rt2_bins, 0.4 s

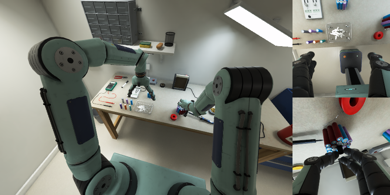R 689 -153 98, 70 13 -71, 17 93 33, 7, tips 0 -18 177, 15 16 179, -15 8 177. L 550 185 255, 0 0 -100, 0 -100 0, 152, tips 0 92 177, 15 -91 178, -15 -91 178. Camera 48 20 779, 68 17 -72, 25 -97 0

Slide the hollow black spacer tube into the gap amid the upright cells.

0 128 128 135 128 128 128 234 128 125 127 128 132 128 128 132 128 128 128 128 128 128 128 0 128 128 128 128 128 128 128 128 128
